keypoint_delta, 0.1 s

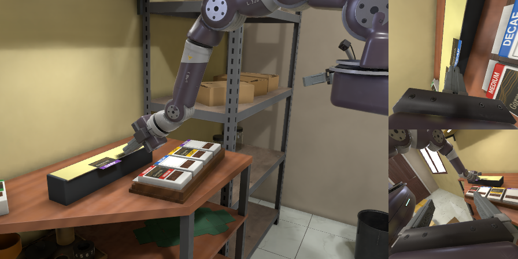R 367 111 946, -90 14 -42, -38 21 90, 94. L -187 331 923, -69 64 35, 54 77 -34, 0. Camera 439, 1 28 96, 100 -3 0

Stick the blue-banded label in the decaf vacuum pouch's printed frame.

R501500499500500500500499500 L533483493506504503504504501
